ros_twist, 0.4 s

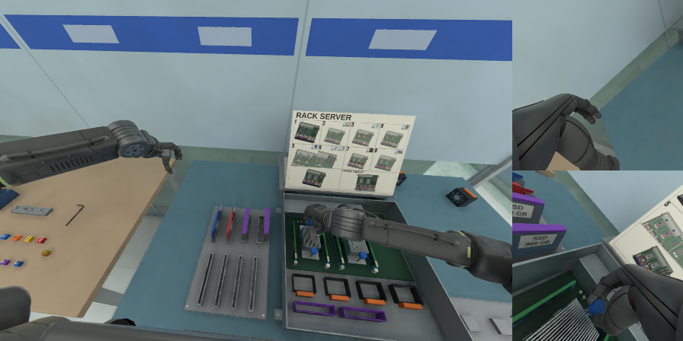R 434 -157 70, 0 1 -100, 96 29 0, 8, tips 0 29 102, 20 44 103, 7 54 106, -8 28 57, -18 34 44. L 545 332 216, 0 0 -100, -100 -1 0, 58, tips 13 -4 105, 20 -75 105, 6 -74 105, -8 -34 56, -18 -33 50. Base. Camera 133 9 637, 69 5 -72, 8 -100 0

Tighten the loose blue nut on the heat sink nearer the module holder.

right_twist: {linear: {x: 0.000, y: 0.000, z: 0.000}, angular: {x: -0.01, y: 0.01, z: -0.04}}
right_gripper: {position: 0.000}
right_thumb: {thumb_x: 0.002, thumb_y: -0.003, thumb_z: 0.003}
right_index: {index_x: 0.000, index_y: 0.006, index_z: 0.002}
right_middle: {middle_x: 0.000, middle_y: 0.000, middle_z: 0.000}
right_ring: {ring_x: 0.000, ring_y: 0.000, ring_z: 0.000}
right_little: {little_x: 0.000, little_y: 0.000, little_z: 0.000}
left_twist: {linear: {x: 0.000, y: 0.000, z: 0.000}, angular: {x: 0.00, y: 0.00, z: 0.00}}
left_gripper: {position: 0.058}
left_thumb: {thumb_x: 0.000, thumb_y: 0.000, thumb_z: 0.000}
left_index: {index_x: 0.000, index_y: 0.000, index_z: 0.000}
left_middle: {middle_x: 0.000, middle_y: 0.000, middle_z: 0.000}
left_ring: {ring_x: 0.000, ring_y: 0.000, ring_z: 0.000}
left_little: {little_x: 0.000, little_y: 0.000, little_z: 0.000}
cmd_vel: {linear: {x: 0.000, y: 0.000}, angular: {z: 0.000}}
